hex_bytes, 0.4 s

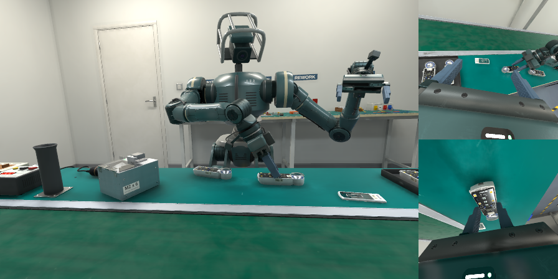R 187 219 607, 49 87 -9, 19 0 98, 35. L 474 17 673, -46 48 -74, -87 -8 49, 110. Base. Camera 1019, -1 19 98, 100 4 0

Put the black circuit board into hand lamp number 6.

7F67FF8088008008008AA800800800800800800000800800800
